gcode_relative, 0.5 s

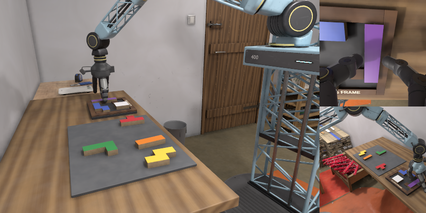R 704 -534 48, -1 -3 -100, -11 -99 3, 35, tips 0 -30 176, 30 111 167, 0 28 178, -30 112 167. Camera 989 606 357, -45 -84 -31, -88 48 -2

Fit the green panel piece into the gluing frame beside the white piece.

G91 G1 X6.5 Y26.1 Z39.2 A0.0 B0.0 C0.0 S53.4
M100 (thumb) 0.0 -11.0 0.1
M100 (index) 0.0 11.6 -9.1
M100 (middle) 0.0 11.1 0.1
M100 (ring) 0.0 11.9 -9.2
